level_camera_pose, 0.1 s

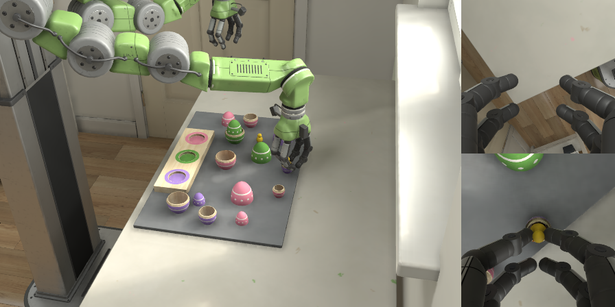R 132 893 1234, 0 100 0, 83 0 56, 9, tips 19 -12 146, 18 13 147, -18 8 145, -18 -10 145. L -44 790 1806, 0 100 0, -68 0 -74, 43, tips 18 30 147, 18 -29 146, -18 -29 146, -18 29 146. Base. Camera 946, -2 57 82, 100 3 0
R533723559500600500583500556009t500500500i500500500m500500500r500500500 L489698702500600500432500426043t500500500i500500500m500500500r500500500 B500500500

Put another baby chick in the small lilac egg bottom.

R533723559500600501583500555000t500503499i500497498 L489698702500600500432500426044
